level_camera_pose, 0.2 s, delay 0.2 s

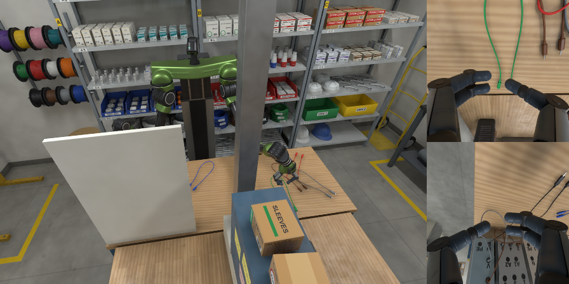R -574 959 1003, 23 87 -44, 88 0 47, 22, tips 0 -20 130, 12 18 131, -12 19 131. L 362 1008 868, -1 99 -12, 100 1 1, 21, tips 0 20 130, 12 -18 130, -12 -19 130. Base. Camera 1113, -2 63 78, 100 3 0
R356740501523587456588500547022t500500500i500500500m500500500 L590752467499599488600501501021t500500500i500500500m500500500 B500500500

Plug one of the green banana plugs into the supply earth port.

Rt500499500 L591754464499599488600501501021
